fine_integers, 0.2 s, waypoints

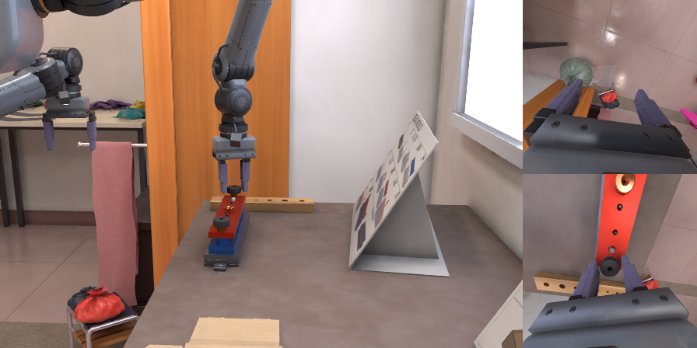R 333 -486 98, 0 0 -100, -23 97 0, 41. L 457 -75 179, 0 0 -100, 0 100 0, 94. Base. Camera -973 -480 466, 97 -5 -25, -5 -100 0
33296,-48563,9810,-3710,31187,28,4111,45699,-7543,17858,0,-31416,1,9400,0,0,0

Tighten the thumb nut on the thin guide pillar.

33318,-48591,9857,-16085,26983,31,4111,45713,-7540,17899,0,-31417,1,9400,9,1,0
